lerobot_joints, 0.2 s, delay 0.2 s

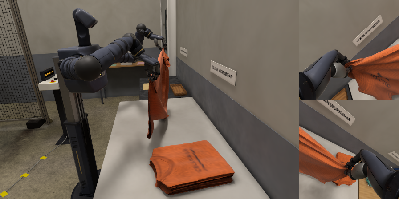R joints 100 50 -77 124 -109 93 -108, 485 -162 1253, 0 0 -100, 100 0 0, 1, tips 14 34 125, 22 50 126, 5 51 126, -12 47 122, -28 49 109. L joints 60 62 -14 124 64 -101 36, 488 333 1340, 27 0 -96, -96 0 -27, 0, tips 16 -49 121, 19 -62 127, 3 -56 125, -13 -52 122, -27 -53 109. Torso joints 828. Base. Camera 635 -1105 1499, -17 92 -36, 99 16 -5
{"right_j1.pos": 99.9, "right_j2.pos": 50.0, "right_j3.pos": -77.0, "right_j4.pos": 124.2, "right_j5.pos": -108.9, "right_j6.pos": 92.7, "right_j7.pos": -108.2, "right_grip.pos": 1, "right_thumb_x.pos": 14.4, "right_thumb_y.pos": 34.2, "right_thumb_z.pos": 125.1, "right_index_x.pos": 22.2, "right_index_y.pos": 49.8, "right_index_z.pos": 125.5, "right_middle_x.pos": 5.2, "right_middle_y.pos": 51.2, "right_middle_z.pos": 126.2, "right_ring_x.pos": -12.3, "right_ring_y.pos": 47.3, "right_ring_z.pos": 122.0, "right_little_x.pos": -28.0, "right_little_y.pos": 49.1, "right_little_z.pos": 109.3, "left_j1.pos": 60.1, "left_j2.pos": 62.3, "left_j3.pos": -14.1, "left_j4.pos": 123.6, "left_j5.pos": 63.9, "left_j6.pos": -100.6, "left_j7.pos": 36.4, "left_grip.pos": 0, "left_thumb_x.pos": 15.9, "left_thumb_y.pos": -48.8, "left_thumb_z.pos": 121.5, "left_index_x.pos": 19.2, "left_index_y.pos": -61.7, "left_index_z.pos": 126.6, "left_middle_x.pos": 3.4, "left_middle_y.pos": -55.8, "left_middle_z.pos": 125.4, "left_ring_x.pos": -12.8, "left_ring_y.pos": -51.6, "left_ring_z.pos": 121.6, "left_little_x.pos": -27.2, "left_little_y.pos": -53.0, "left_little_z.pos": 109.5, "t1.pos": 827.9, "forward.pos": 0.0, "left.pos": 0.0, "turn_left.pos": 0.0}

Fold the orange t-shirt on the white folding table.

{"right_j1.pos": 100.3, "right_j2.pos": 50.0, "right_j3.pos": -76.7, "right_j4.pos": 125.1, "right_j5.pos": -108.5, "right_j6.pos": 93.3, "right_j7.pos": -107.5, "right_grip.pos": 0, "right_thumb_x.pos": 18.5, "right_thumb_y.pos": 67.6, "right_thumb_z.pos": 110.1, "right_index_x.pos": 18.6, "right_index_y.pos": 32.7, "right_index_z.pos": 117.5, "right_middle_x.pos": 5.0, "right_middle_y.pos": 40.4, "right_middle_z.pos": 120.6, "right_ring_x.pos": -12.3, "right_ring_y.pos": 47.6, "right_ring_z.pos": 121.8, "right_little_x.pos": -27.9, "right_little_y.pos": 49.7, "right_little_z.pos": 109.2, "left_j1.pos": 59.6, "left_j2.pos": 63.2, "left_j3.pos": -13.0, "left_j4.pos": 124.3, "left_j5.pos": 64.8, "left_j6.pos": -100.7, "left_j7.pos": 36.7, "left_grip.pos": 0, "left_thumb_x.pos": 18.7, "left_thumb_y.pos": -69.2, "left_thumb_z.pos": 110.5, "left_index_x.pos": 20.2, "left_index_y.pos": -40.9, "left_index_z.pos": 118.8, "left_middle_x.pos": 4.8, "left_middle_y.pos": -49.3, "left_middle_z.pos": 121.7, "left_ring_x.pos": -12.7, "left_ring_y.pos": -51.4, "left_ring_z.pos": 121.5, "left_little_x.pos": -27.5, "left_little_y.pos": -53.5, "left_little_z.pos": 109.5, "t1.pos": 827.9, "forward.pos": -44.3, "left.pos": -0.5, "turn_left.pos": 1.7}
